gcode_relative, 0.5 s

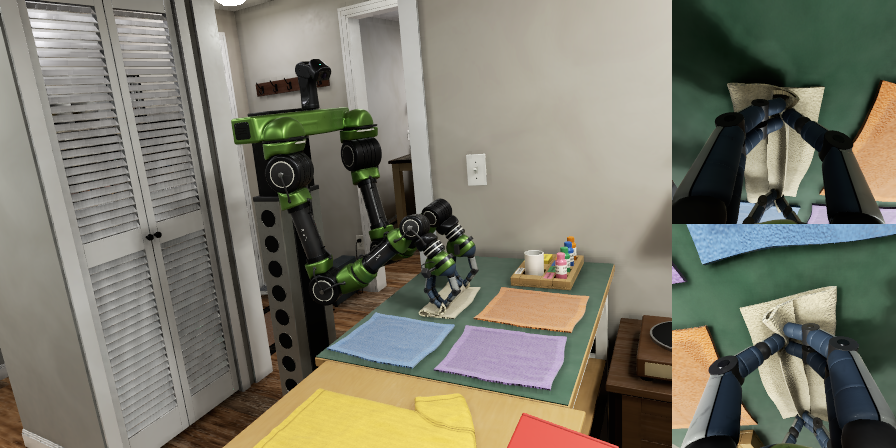R 517 -132 853, 0 0 -100, -100 9 0, 0, tips 0 -8 142, 12 8 144, -12 8 145. L 514 49 853, 0 0 -100, 100 0 0, 0, tips 0 7 145, 12 -7 147, -12 -8 146. Base. Camera 1072 -1461 1437, -54 81 -22, 84 53 -12

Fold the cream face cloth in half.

T1 G91 G1 X7.1 Y-0.2 Z1.2 A0.0 B0.0 C0.0 S30.6
T1 M100 (thumb) 0.0 -24.1 6.5
T1 M100 (index) 0.0 21.7 4.1
T1 M100 (middle) 0.0 21.9 4.2
T2 G91 G1 X7.1 Y-0.9 Z2.1 A0.0 B0.0 C0.0 S29.3
T2 M100 (thumb) 0.0 26.7 5.6
T2 M100 (index) 0.0 -22.2 3.6
T2 M100 (middle) 0.0 -21.5 3.7
